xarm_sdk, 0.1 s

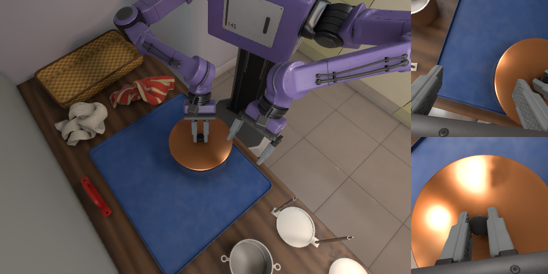R 507 54 112, 45 31 -84, 55 -83 0, 24. L 505 205 209, 49 -9 -86, -18 -98 0, 94. Base. Camera 788 258 774, -39 -26 -88, -55 84 0
right.set_servo_cartesian([507.0, 54.0, 112.1, -179.8, -33.2, 33.5])
right.set_gripper_position(217)
left.set_servo_cartesian([504.8, 205.0, 208.7, -179.9, -30.2, -10.4])
left.set_gripper_position(850)
base.move(0.0, 0.0, 0.0)

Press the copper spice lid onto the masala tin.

right.set_servo_cartesian([507.2, 54.0, 97.4, -179.8, -33.3, 33.5])
right.set_gripper_position(114)
left.set_servo_cartesian([504.7, 205.2, 208.8, -180.0, -30.2, -10.5])
base.move(-0.1, 0.0, 0.0)
